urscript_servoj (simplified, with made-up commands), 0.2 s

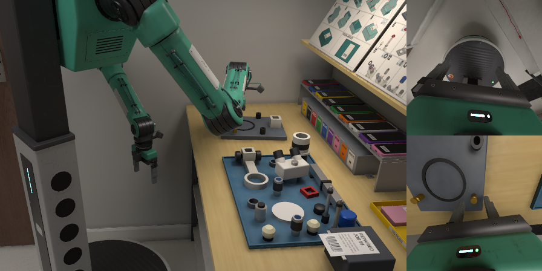R joints 28 20 -42 88 33 -97 71, 564 -157 861, -1 0 -100, -55 -83 0, 46. L joints 38 18 -115 88 33 -60 99, 269 46 652, 0 0 -100, 0 -100 0, 110. Torso joints 811. Base. Camera -518 -1132 1494, 62 66 -43, 73 -68 2
right: servoj([0.4939, 0.3509, -0.7271, 1.5312, 0.5785, -1.6943, 1.2459])
right: rq_move(148)
left: servoj([0.6713, 0.3098, -2.0040, 1.5312, 0.5680, -1.0405, 1.7275])
left: rq_move(0)
set_torso([0.811])
set_base([0.000, 0.000, 0.0000])

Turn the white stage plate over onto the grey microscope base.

right: servoj([0.4594, 0.3997, -0.6910, 1.6525, 0.5986, -1.7627, 1.2907])
right: rq_move(80)
left: servoj([0.6712, 0.3095, -2.0041, 1.5317, 0.5672, -1.0414, 1.7284])
set_base([0.000, 0.000, 0.0003])
